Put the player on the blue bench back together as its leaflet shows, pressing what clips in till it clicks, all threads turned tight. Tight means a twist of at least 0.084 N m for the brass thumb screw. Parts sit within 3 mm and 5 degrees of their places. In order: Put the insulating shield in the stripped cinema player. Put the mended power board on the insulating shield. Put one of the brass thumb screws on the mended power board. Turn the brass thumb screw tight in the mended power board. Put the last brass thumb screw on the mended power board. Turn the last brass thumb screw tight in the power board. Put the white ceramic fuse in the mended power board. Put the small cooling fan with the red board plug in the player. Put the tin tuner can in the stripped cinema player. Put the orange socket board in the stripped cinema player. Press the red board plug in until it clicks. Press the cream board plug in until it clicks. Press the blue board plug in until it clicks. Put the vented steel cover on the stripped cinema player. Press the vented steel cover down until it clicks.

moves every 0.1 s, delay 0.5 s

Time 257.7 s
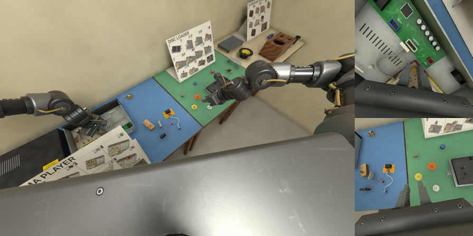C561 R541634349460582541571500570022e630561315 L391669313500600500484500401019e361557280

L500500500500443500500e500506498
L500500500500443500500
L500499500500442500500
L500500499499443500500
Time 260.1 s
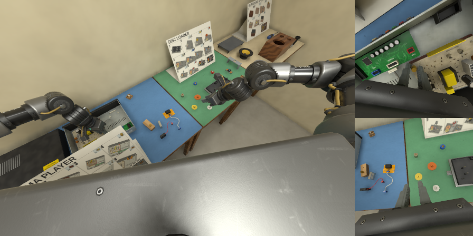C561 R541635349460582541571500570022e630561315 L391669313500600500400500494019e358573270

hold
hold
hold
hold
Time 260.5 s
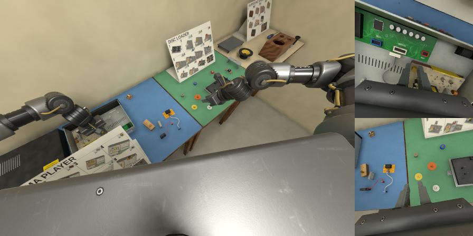C561 R541635349460582541571500570022e630561315 L391669313500600500432500427019e358576269

hold
L500500499
hold
hold
L500500500500500500481
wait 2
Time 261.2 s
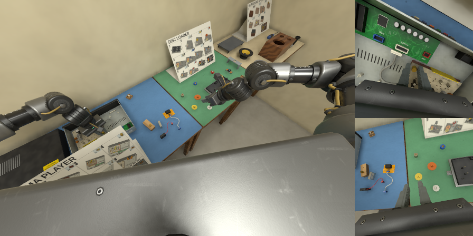C561 R541635349460582541571500570022e630561315 L391669313500600500435500424019e358576269

hold
hold
L500500500500514500500e500497502
L500500500500536500500
L500500500500552500500
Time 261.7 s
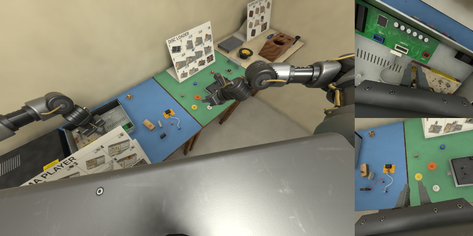C561 R541635349460582541571500570022e630561315 L391669313500600500435500424011e358576268

L500500500500556500500e500493504
L500500500500557500500
L500500500500556500500
L500500500500557500500
L500500500500557500500e500492504
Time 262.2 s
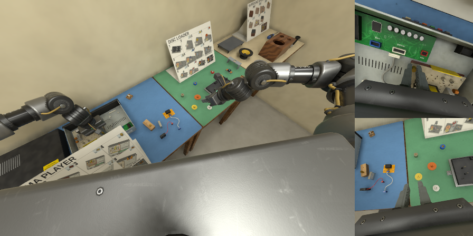C561 R541635349460582541571500570022e630561315 L391669313500600500419500441011e358575269

L500500500500557500500
L501500500500557499500
L501500500500557499500
L501500500500557499500
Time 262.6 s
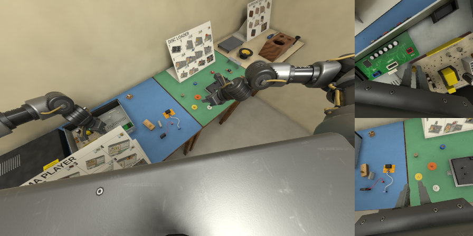C561 R541635349460582541571500570022e630561315 L391669313500600500402500519011e358573270

L501500500500557500500e500492504
L501500500500557500500
L501500500500557500500
L501500500500557500500
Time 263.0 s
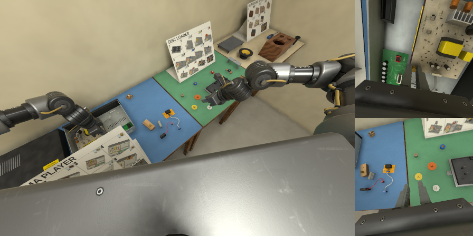C561 R541635349460582541571500570022e630561315 L391669313500600500447500585011e358570272

L501500499500557499500e501492504
L501500499500557499500
L501500499500557500500
L501500499500557500500
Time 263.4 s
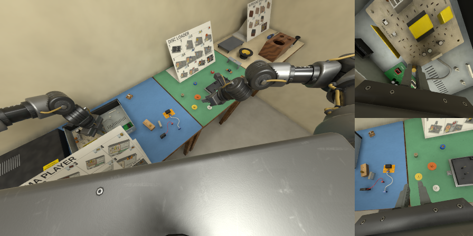C561 R541634349460582541571500570022e630561315 L391669313500600500527500596011e358568273

L501500499500557499500e501492504
L500500499500557499500
L500500499500557500500
L500500499500556500500
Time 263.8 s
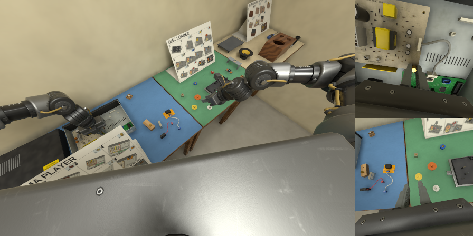C561 R541635349460582541571500570022e630561315 L391669313500600500589500546011e359565275

L500500499500557500500e502491505
L500500500500557500500e500496501
L500500500500557500500
L500499500500556500500
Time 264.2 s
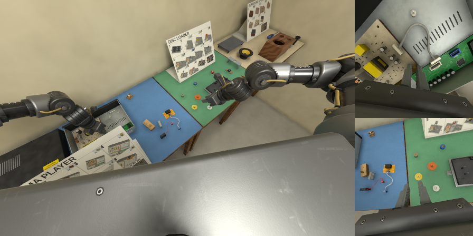C561 R541635349460582541571500570022e630561315 L391669313500600500594500465011e359562277

L500499500500555500500
L500500500500553500500e503491506
L500500500500542500500e507485512
L500499500500524500500
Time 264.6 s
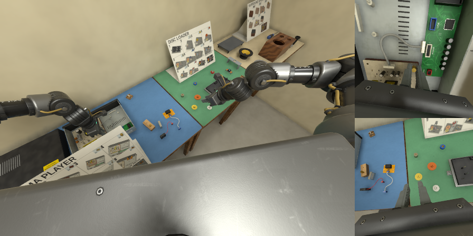C561 R541635349460582541571500570022e630561315 L391670313500600500538500408011e360560278

L500499500500508500500
hold
hold
hold
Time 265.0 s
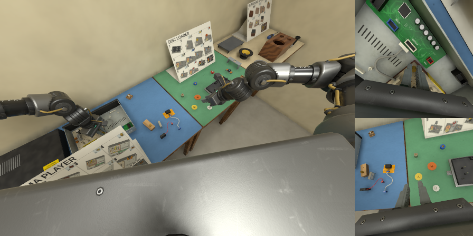C561 R541635349460582541571500570022e630561315 L391670313500600500462500408011e361558280

hold
hold
hold
hold
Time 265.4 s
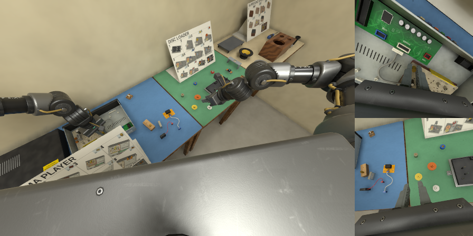C561 R541635349460582541571500570022e630561315 L391669313500600500443500418011e362555282

L500498500500500500510
L500498500500500500508
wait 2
L500500500500492500500
L500501500500470500500e496510493
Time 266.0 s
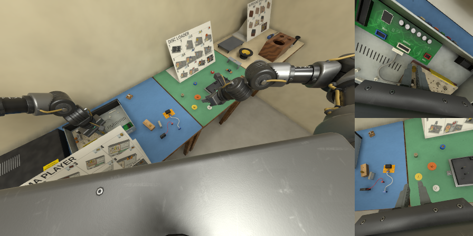C561 R541635349460582541571500570022e630561315 L391669313500600500443500418011e362555282

L500501500500452500500
L500501499499444500500
L500500499500444500500
L500500500500443500500
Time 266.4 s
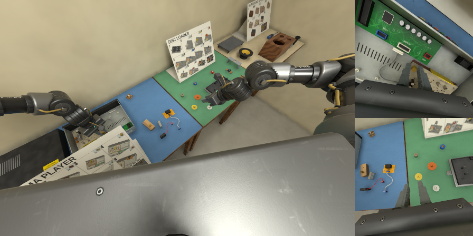C561 R541635349460582541571500570022e630561315 L391669313500600500444500417019e362555282

L500500500500443500500
L500500500500443500500
L500500500500443500500e498505496
L500500499500443500500
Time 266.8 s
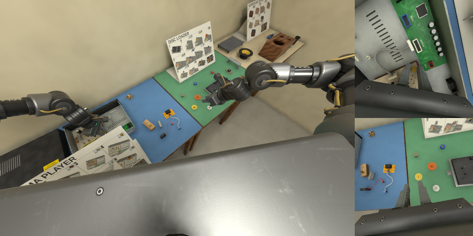C561 R541635349460582541571500570022e630561315 L391669313500600500508500400019e360559279

L500499500500443500500
L500499500500444500500
L500500500500443500500
L500500500500443500500e500505498
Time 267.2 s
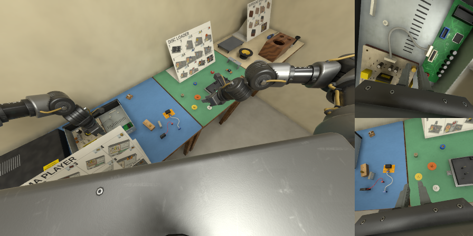C561 R541635349460582541571500570022e630561315 L391669313500600500579500438019e359562276

L500500500499443500500
L500500500499443500500
L501500500500443500500
L500500500500443501500
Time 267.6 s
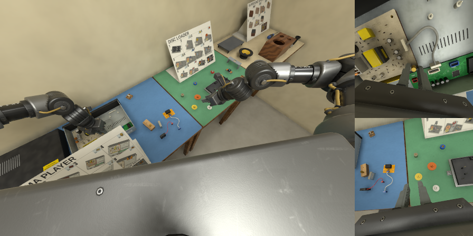C561 R541634349460582541571500570022e630561315 L391669313501600500599499515019e358565274

L500500499500444500500e500504498
L500500500500443500500
L500500500500443500500
L500500500499443500500e501502501
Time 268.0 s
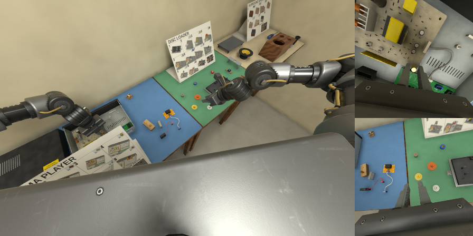C561 R541635349460582541571500570022e630561315 L391669313501600500556500583019e358567273

L500500500499443500500
L500500500500443500500
L500500499500444500500
L500500500500443500500e500504498
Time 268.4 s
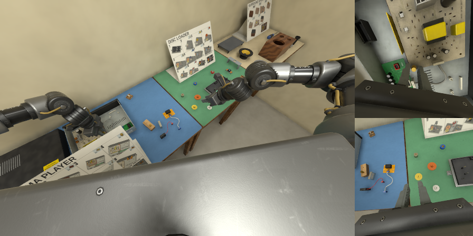C561 R541635349460582541571500570022e630561315 L391669313500600500477500597019e358570272

L500500500500442500500
L500500500500443500500
L500500500500443500500
L500500500500444500500
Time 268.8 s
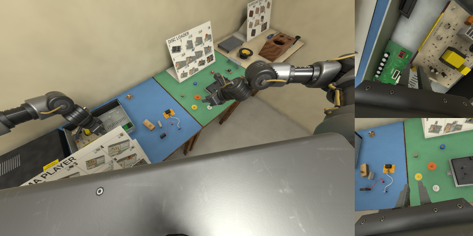C561 R541635349460582541571500570022e630561315 L391669313500600500413500549019e358572271

L500500500500452500500e500503498
L500500499499472500500
hold
hold
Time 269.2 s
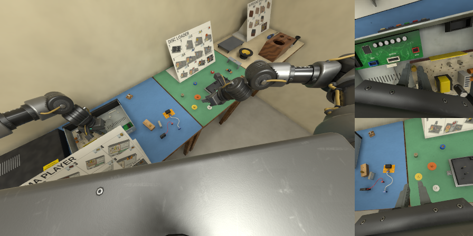C561 R541635349460582541571500570022e630561315 L391669313500600500405500469019e358574269

hold
hold
hold
hold
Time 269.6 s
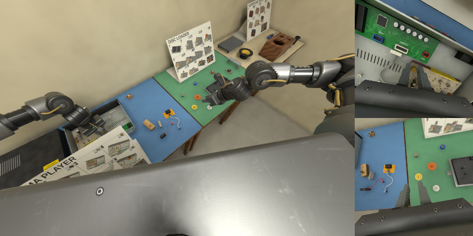C561 R541635349460582541571500570022e630561315 L391669313500600499435500424019e358576269

hold
L500501500
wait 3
L500499499500500500481
hold
L500500500
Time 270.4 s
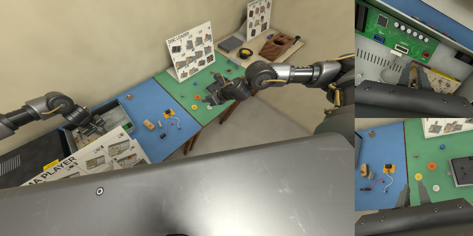C561 R541635349460582541571500570022e630561315 L391669313500600499435500424019e358576269

hold
L500500500500508500500
L500500500501529500500
L500500500501548500500
L500500500500556500500
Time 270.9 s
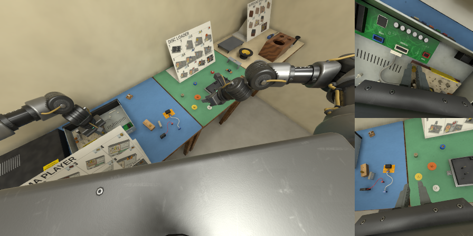C561 R541635349460582541571500570022e630561315 L391669313500600499435500424011e358576269

L500500500500557500500e500493504
L500500500500558500500
L500500500500557500500
L500500500500556500500
